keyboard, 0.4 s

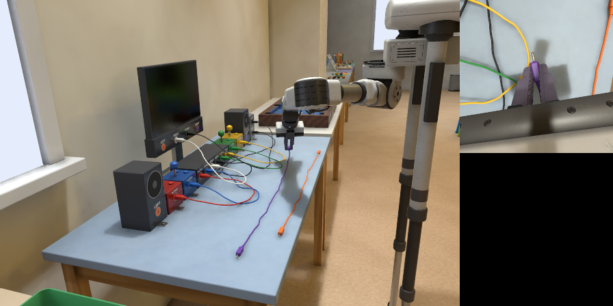R 229 434 1474, 2 91 42, 100 0 -5, 11. Base. Camera 500, -2 29 96, 100 6 0

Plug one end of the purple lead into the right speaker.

> a21 r12 w67 q17 x11
